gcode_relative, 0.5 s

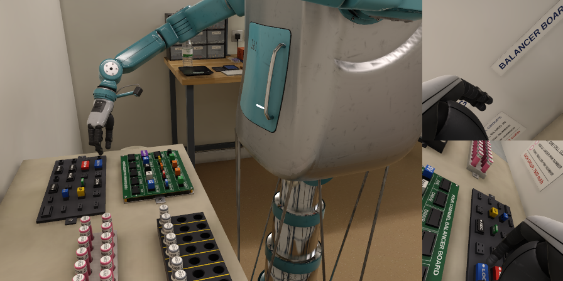R 462 -308 64, 0 -1 -100, 49 87 -1, 13, tips 15 27 124, 15 66 125, 6 43 74. L 517 -36 506, 0 0 -100, -100 0 0, 96, tips 15 12 123, 21 -106 124, 4 -106 125. Base. Camera 397 654 476, -23 -89 -39, -97 25 0

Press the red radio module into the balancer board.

T1 G91 G1 X33.5 Y4.2 Z-8.8 A0.1 B0.7 C-34.4 S12.8
